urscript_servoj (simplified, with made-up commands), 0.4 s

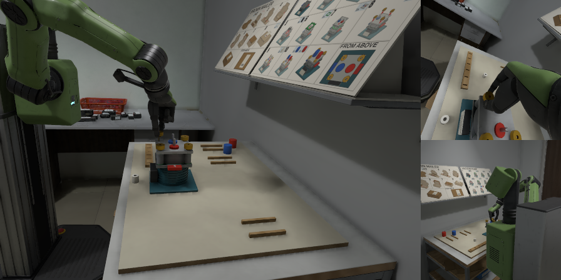R joints -27 138 89 60 84, 487 -315 980, 0 0 -100, 26 97 0, 9, tips 16 30 124, 16 63 125, 6 45 63, -10 43 55. Torso joints 531. Base. Camera 554 -1061 1193, 11 95 -30, 99 -9 7
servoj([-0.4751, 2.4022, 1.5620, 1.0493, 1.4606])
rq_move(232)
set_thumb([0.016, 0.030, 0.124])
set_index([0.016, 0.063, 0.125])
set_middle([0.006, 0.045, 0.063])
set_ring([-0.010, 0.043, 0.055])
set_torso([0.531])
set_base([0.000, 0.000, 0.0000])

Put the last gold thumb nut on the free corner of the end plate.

servoj([-0.4904, 2.3962, 1.5726, 1.0252, 1.4480])
rq_move(255)
set_thumb([0.017, 0.044, 0.120])
set_index([0.017, 0.050, 0.121])
set_base([0.000, 0.000, 0.0002])
